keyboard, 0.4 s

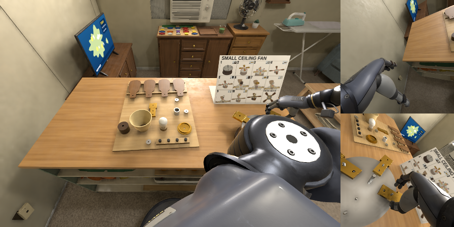R 509 497 393, 1 100 1, -73 0 68, 44, tips 15 17 124, 23 76 126, 6 76 125, -10 40 66, -22 39 59. L -466 283 -36, 0 100 0, 64 0 -77, 96, tips 15 12 123, 21 -106 124, 4 -106 125, -13 -107 122, -28 -104 102. Base. Head -40 50. Camera 646, 0 77 64, 100 0 0

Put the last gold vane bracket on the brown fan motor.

R> a2 r1 w1 middle 0 1 0
